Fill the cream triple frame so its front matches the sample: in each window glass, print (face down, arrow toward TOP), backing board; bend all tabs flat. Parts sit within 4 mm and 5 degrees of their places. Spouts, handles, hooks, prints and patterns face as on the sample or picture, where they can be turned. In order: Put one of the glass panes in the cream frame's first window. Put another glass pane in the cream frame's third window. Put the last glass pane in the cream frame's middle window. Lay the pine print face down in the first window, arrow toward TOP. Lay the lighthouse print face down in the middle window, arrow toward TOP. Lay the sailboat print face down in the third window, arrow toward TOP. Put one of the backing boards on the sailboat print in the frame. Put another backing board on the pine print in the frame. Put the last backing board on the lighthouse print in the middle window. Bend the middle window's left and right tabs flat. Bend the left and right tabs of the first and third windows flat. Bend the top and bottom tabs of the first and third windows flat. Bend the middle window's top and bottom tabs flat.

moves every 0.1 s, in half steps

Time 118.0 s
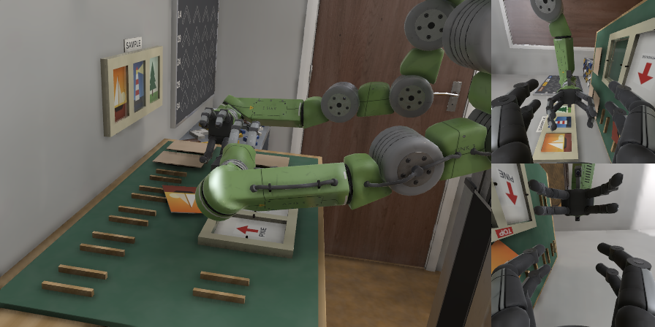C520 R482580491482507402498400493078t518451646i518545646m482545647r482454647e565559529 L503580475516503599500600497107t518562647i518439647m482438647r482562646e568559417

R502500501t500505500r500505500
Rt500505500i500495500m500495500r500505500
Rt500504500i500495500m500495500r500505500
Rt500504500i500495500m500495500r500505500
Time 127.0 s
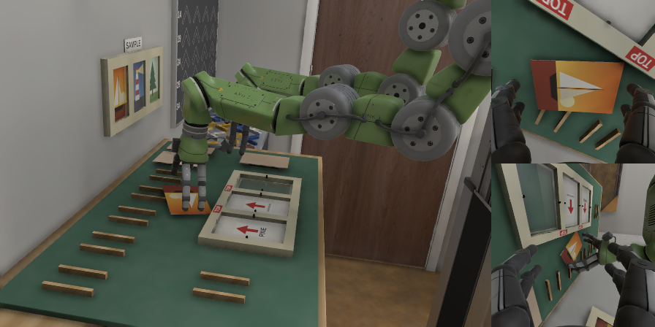C520 R496590537487552415492414449107t518439647i518561647m482561646r482439646e566549545 L468614493489599507530510405126t518586639i518415640m482414639r482586639e542548448

L501522496
L501514498
L502506499
L502500499
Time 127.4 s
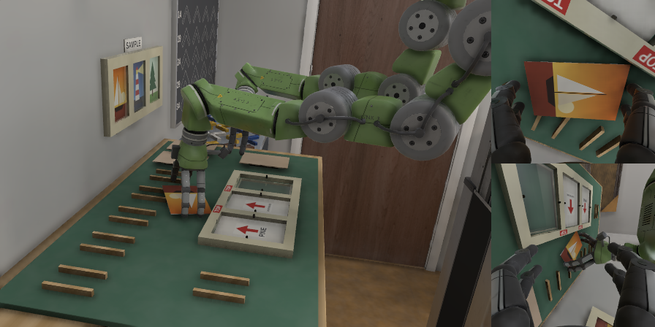C520 R496590537487552415492414449107t518439647i518561647m482561646r482439646e566549545 L468617493489599507530510405126t518586639i518415640m482414639r482586639e541549448

L502500501
L498498508
L496498514
L495498517
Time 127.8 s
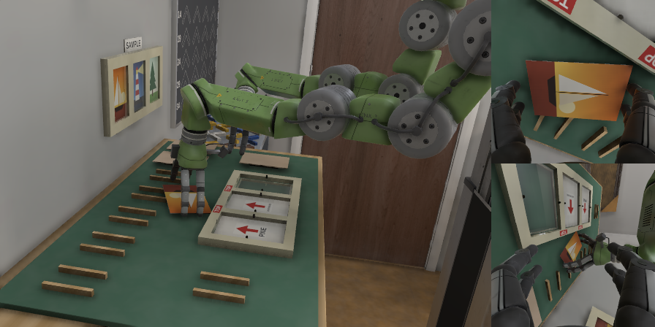C520 R496590537487552415492414449107t518439647i518561647m482561646r482439646e566549545 L467617494489599507530510405126t518586639i518415640m482414639r482586639e540548450

L497498520
L497498520
L496498515
L497498510
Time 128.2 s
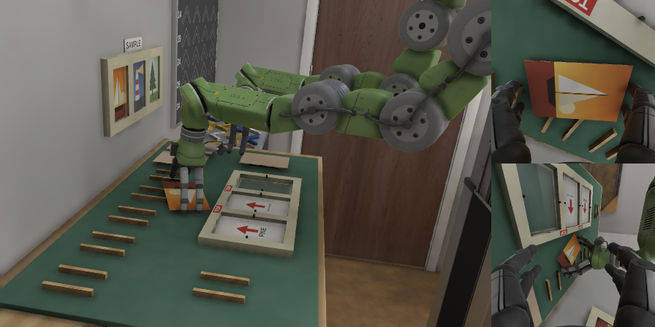C520 R496590537487552415492414449107t518439647i518561647m482561646r482439646e566549545 L466618499489599507530510405126t518586639i518415640m482414639r482586639e538546453

L499496504
L502494501
L503488497
L502476494
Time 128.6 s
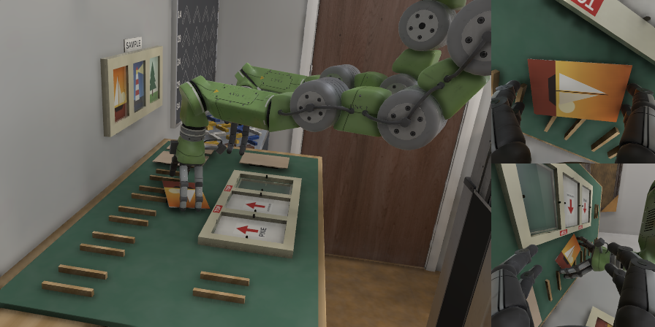C520 R496590537487552415492414449107t518439647i518561647m482561646r482439646e566549545 L466617500489599507530510405126t518586639i518415640m482414639r482586639e538545453

L500466492
L494470490496500501500
L484480490489500503500
L478490490486500505500
